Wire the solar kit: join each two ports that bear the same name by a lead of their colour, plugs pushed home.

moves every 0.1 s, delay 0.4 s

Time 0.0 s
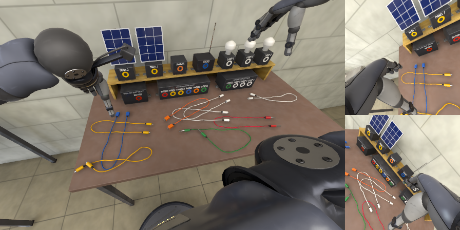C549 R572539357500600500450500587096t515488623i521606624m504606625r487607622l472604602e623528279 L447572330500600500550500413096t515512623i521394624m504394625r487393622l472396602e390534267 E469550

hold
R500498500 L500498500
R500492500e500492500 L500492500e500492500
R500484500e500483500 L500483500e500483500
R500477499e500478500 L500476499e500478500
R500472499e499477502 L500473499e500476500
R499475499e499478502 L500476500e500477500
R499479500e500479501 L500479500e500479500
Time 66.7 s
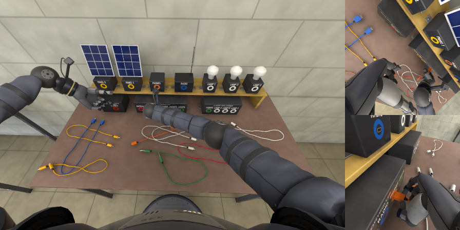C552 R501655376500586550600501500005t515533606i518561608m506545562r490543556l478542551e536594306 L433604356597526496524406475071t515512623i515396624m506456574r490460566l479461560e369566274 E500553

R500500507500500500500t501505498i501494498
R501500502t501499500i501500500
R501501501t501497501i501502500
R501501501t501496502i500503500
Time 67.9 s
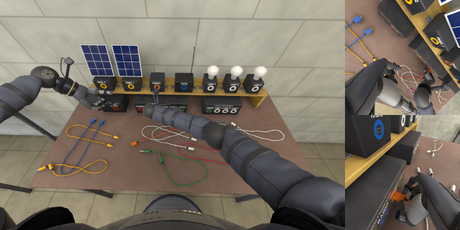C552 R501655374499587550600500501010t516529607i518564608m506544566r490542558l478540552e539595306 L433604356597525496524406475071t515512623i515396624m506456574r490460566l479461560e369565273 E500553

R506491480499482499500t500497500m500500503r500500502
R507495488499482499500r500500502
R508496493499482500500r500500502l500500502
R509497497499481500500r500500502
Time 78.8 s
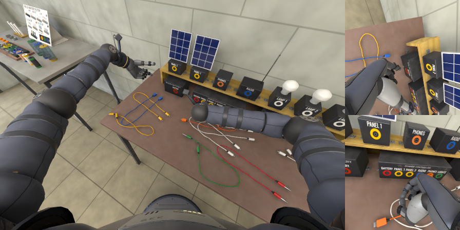C552 R532642368474590534579500561000t517539607i519552608m507543574r490540566l479539559e595584302 L472604411597525508526413457071t515512623i515396624m506456574r490460566l479461560e417569316 E500553

R492506498500485500500m500500497r500500498
R492507497500482500500t501500500i500501500m500500499
R491507497500481500500t500494501i499509500m500500502r500500501l501500501
R490508498500481500500t500488500i498515500r500500502l500500502e508494498
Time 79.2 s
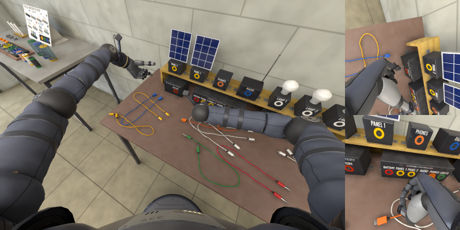C552 R530643368471590531574500568000t517540606i519551607m507543571r490540563l479539557e597583301 L472604411597525508526413457071t515512623i515396624m506456574r490460566l479461560e417569316 E500553

R490508498500481500500t499487501i498515500r500500502l500500502e506493499
R491509498500482500500t500491501m499500502r500500502l500500502e506495498
R494512498500484500500t500496500r500500502e504498498
R497514499500487500500
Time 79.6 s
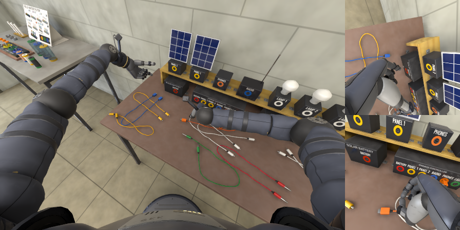C552 R526646367464591522553500585002t518534606i518560607m507543572r490540564l479539558e600582300 L472604411597525508526413457071t515512623i515396624m506456574r490460566l479461560e417569316 E500553

R499514500500491500500
R500510500500495500500
hold
hold
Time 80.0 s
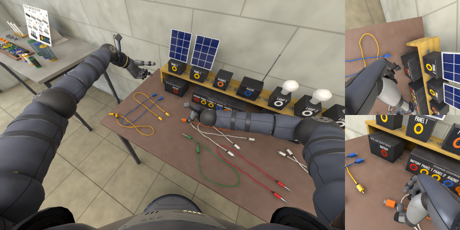C552 R523652365460591513531500595016t517525607i517569607m506543574r490540566l479539559e602581299 L472604411597525508526413457071t515512623i515396624m506456574r490460566l479461560e417569316 E500553

R497505499500501500500
R495511499
R494515500500501500500
R494516501500502500500
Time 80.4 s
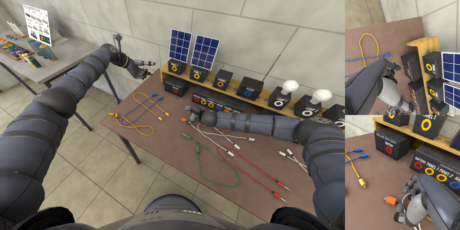C552 R523654365459591511526500596016t517525606i517569607m506543574r490540566l479539559e602582299 L472604411597525508526413457071t515512623i515396624m506456574r490460566l479461560e417569316 E500553

R495513500
R498509500
R499505500
R499504500e497500502
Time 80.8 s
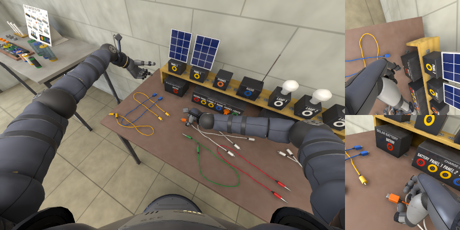C552 R521659365460591512528500596016t517525606i517569607m506543574r490540566l479539559e599585299 L472604411597525508526413457071t515512623i515396624m506456574r490460566l479461560e417569316 E500553

R499502500
hold
hold
Rt500505500i500495500
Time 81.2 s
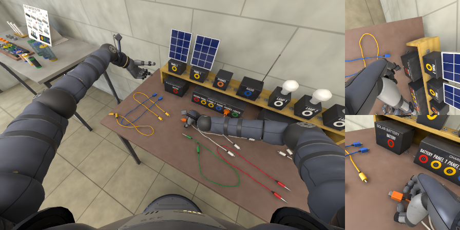C552 R520663366460591512529500596016t517525606i517569607m506543574r490540566l479539559e596587299 L472604411597525508526413457071t515512623i515396624m506456574r490460566l479461560e417569316 E500553

hold
hold
Ri501495500
hold
Rt500502500i501495500
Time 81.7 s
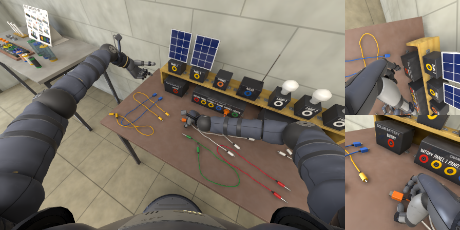C552 R520663366460591512529500596012t518527606i517566608m506543574r490540566l479539559e596587299 L472604411597525508526413457071t515512623i515396624m506456574r490460566l479461560e417569316 E500553

Rt500503500i500495500
Ri500498500
Rt500506497i501494496m500500499r500500499l500500499
Rt502514492i503486491m501500497r500500497l501500497
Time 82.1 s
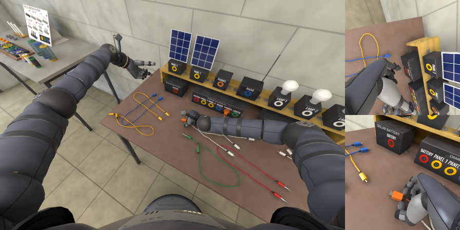C552 R520663366460591512529500596007t518530606i518561608m506543574r490540566l479539559e596587299 L472604411597525508526413457071t515512623i515396624m506456574r490460566l479461560e417569316 E500553

Rt502517491i504483490
Rt501514492i503486491m500500497r500500497l501501497
Rt501517491i504484490m500500497r500500497
Rt501518489i504482488m500500497r500500497l500500498
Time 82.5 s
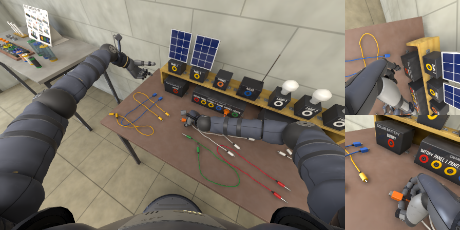C552 R520663366460591512529500596004t518532606i518560607m506543573r490540566l479539559e596587299 L472604411597525508526413457071t515512623i515396624m506456574r490460566l479461560e417569316 E500553

Rt501516490i504484490m500500497r500500497l500500498
Rt501518489i504482488m500500497r500500497l500500498
Rt501519488i504481487m500500497l500501498
R500495500500501500500m500500497r500501498l500501498
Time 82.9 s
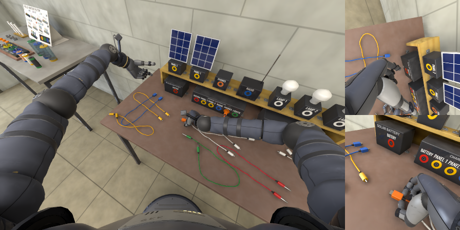C552 R520663366460591512529500596004t519533606i518560607m507543569r490540562l479540555e596587299 L472604411597525508526413457071t515512623i515396624m506456574r490460566l479461560e417569316 E500553

R500486500500503500500m500501498
R503478502500507501500t501517489i504482488m500501498r500501498l500501499
R508475504500513500500t500513492i502486491m500501498l500501499
R512478506500518500500t500508495i502490495m500501498r499501498l500501498e500495503
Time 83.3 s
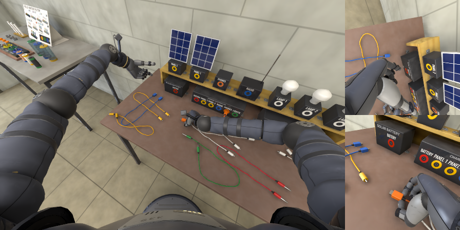C552 R520663366460591512529500596004t519533606i518560608m507543565r490540558l479540553e596587299 L472604411597525508526413457071t515512623i515396624m506456574r490460566l479461560e417569316 E500553

R513483506500519500500i500490494l500501499e497497504
R514486506500519500500r499502499e496500503
R514487507500520500500t501507496i500491495m500500501r500502500e494501503
R514488507500520500500e492501504
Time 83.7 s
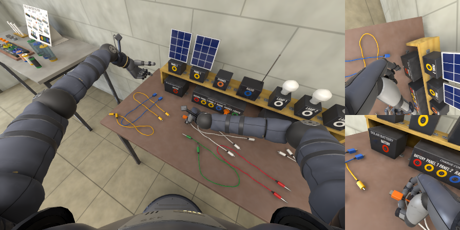C552 R522654367462591518542500591004t518533606i523560608m507544562r490541556l478542551e598585300 L472604411597525508526413457071t515512623i515396624m506456574r490460566l479461560e417569316 E500553

R514488507500520500500e492500505
R514488506500520499500
R514487507500519499500
R514488507500519500500t500508495i501490494
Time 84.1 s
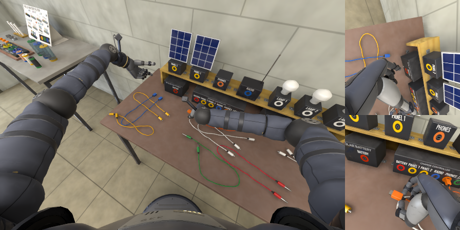C552 R528648370468590528567500574004t518533606i519560608m507545562r490543555l478542550e596585301 L472604411597525508526413457071t515512623i515396624m506456574r490460566l479461560e417569316 E500553

R514488507500520500500t500507496i501491495
R514488507500520500500
R514487507500520500500e489496508
R514487507500520500500
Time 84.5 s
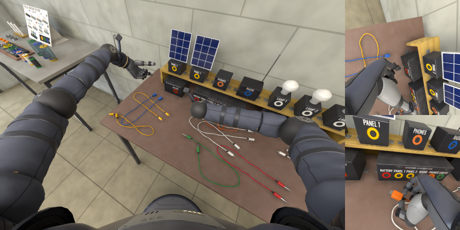C552 R535643373478591536585500552004t518533606i519560608m507545563r490543556l478542550e592585303 L472604411597525508526413457071t515512623i515396624m506456574r490460566l479461560e417569316 E500553

R514487507500519499500
R514488507500519499500
R513487507500520500500
R513487507500520500500
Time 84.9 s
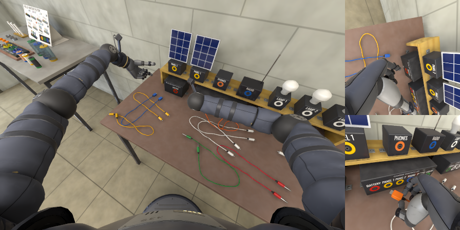C552 R542637376489590541597501524004t518533606i518560608m507545563r490543556l478542550e587584306 L472604411597525508526413457071t515512623i515396624m506456574r490460566l479461560e417569316 E500553

R514488507500519500500
R514488508500519500500e486492509
R514488508500520500500e484491509
R514488509500519499500e483490509
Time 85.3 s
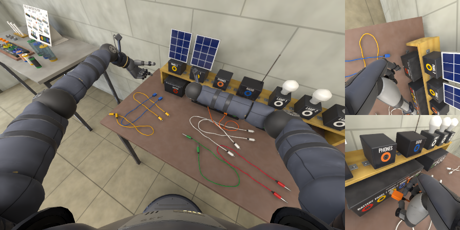C552 R548632379502591542600500495004t518533606i518560608m507545563r490543556l478542550e581583309 L472604411597525508526413457071t515512623i515396624m506456574r490460566l479461560e417569316 E500553

R514490511500517499500
R513493514500514500500
R511497514500510500500
R508499511501505500500
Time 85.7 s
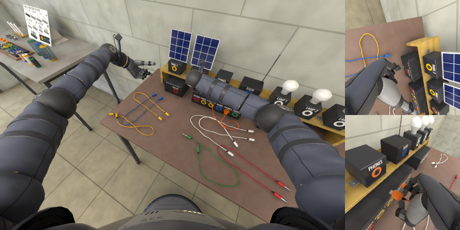C552 R554627382512591541595501470004t518533606i518560608m507545563r490543556l478542550e576581312 L472604411597525508526413457071t515512623i515396624m506456574r490460566l479461560e417569316 E500553

R503499506501502500500
R501499501
hold
hold
